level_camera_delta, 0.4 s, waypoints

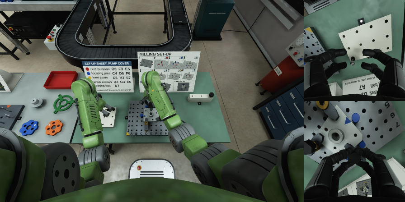R -4 734 400, 0 100 -1, -75 1 66, 3, tips 19 -11 146, 18 8 145, -18 11 146, -18 -8 145. L -300 702 326, 0 100 0, -94 0 34, 34, tips 19 25 131, 18 -25 130, -18 -26 131, -18 25 131. Base. Head 0 60. Camera 821, 0 87 50, 100 0 0

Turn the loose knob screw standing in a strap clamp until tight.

R500497500500502500519t499488500i500514501m500512500r500486501 L500500500500500500499t500500500i500500500m500500500r500500500 B500500500 E500500
